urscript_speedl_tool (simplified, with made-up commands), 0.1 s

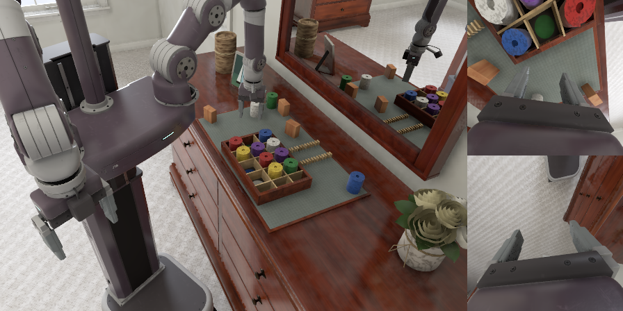R -256 515 382, 0 100 0, 65 0 76, 94. L 79 756 1116, -1 100 0, -98 -1 19, 63. Base. Camera 877, 1 65 76, 100 -2 0

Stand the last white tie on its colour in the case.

right: speedl(in_tool([0.004, -0.006, 0.000, 0.00, 0.00, 0.00]), a=5)
right: rq_move(0)
left: speedl(in_tool([-0.260, -0.010, -0.009, 0.09, -0.03, -0.21]), a=5)
left: rq_move(77)
set_base([0.000, 0.000, 0.00])
